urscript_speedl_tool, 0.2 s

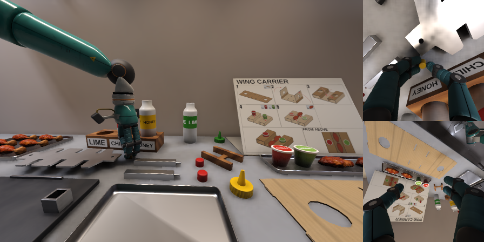R 422 -60 76, -23 89 39, -88 -1 -48, 82, tips 0 -50 145, 12 49 147, -12 49 147. L -167 167 358, 1 100 0, -72 0 69, 11, tips 0 14 145, 12 -13 147, -12 -14 146. Base. Head 37 11. Camera 189, 0 19 98, 100 0 0

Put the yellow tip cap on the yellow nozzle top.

speedl(in_tool([0.000, 0.000, 0.000, 0.00, 0.00, 0.00]), a=5) # right
rq_move(87) # right
set_thumb([0.000, 0.000, 0.000]) # right
set_index([0.000, 0.000, 0.000]) # right
set_middle([0.000, 0.000, 0.000]) # right
speedl(in_tool([-0.002, 0.003, 0.017, 0.00, 0.00, 0.00]), a=5) # left
rq_move(241) # left
set_thumb([0.000, 0.000, 0.000]) # left
set_index([0.000, 0.005, -0.004]) # left
set_middle([0.000, 0.000, 0.000]) # left
set_base([0.000, 0.000, 0.00])
set_head([0.00, 0.00])
